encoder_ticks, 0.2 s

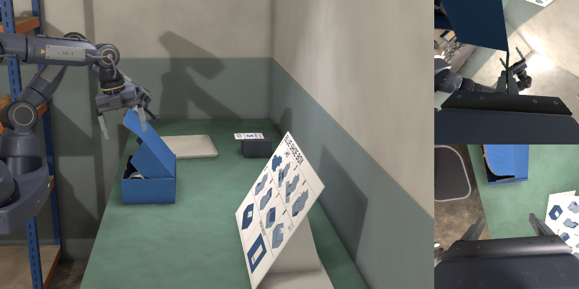R joints -14 14 5 91 -25 71 -65, 475 -176 1065, 21 -1 -98, 98 -1 21, 99. L joints 31 37 22 95 55 80 3, 479 111 1044, -1 -100 0, 64 -1 77, 2. Torso joints 461. Base. Camera 641 -1709 1517, 6 95 -31, 100 -6 0
1888,2210,2100,3081,1759,2858,1304,99,2400,2468,2304,3125,2679,2953,2078,2,461,0,0,2048

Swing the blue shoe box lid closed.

1888,2210,2100,3081,1759,2858,1304,99,2459,2486,2350,3176,2651,2920,1702,0,461,0,0,2048
